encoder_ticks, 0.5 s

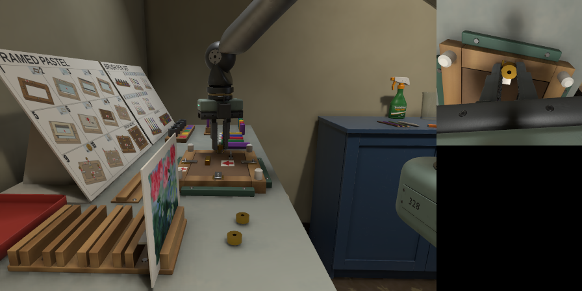R joints 74 49 37 97 -39 47 -126, 404 -407 44, 0 0 -100, -96 -28 0, 18. Torso joints 513. Base. Camera 392 326 219, 2 -97 -23, -100 -2 0
2894,2605,2470,3156,1609,2584,616,18,513,0,0,2048

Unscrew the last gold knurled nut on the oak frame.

2933,2629,2531,3156,1547,2610,347,30,513,0,0,2048
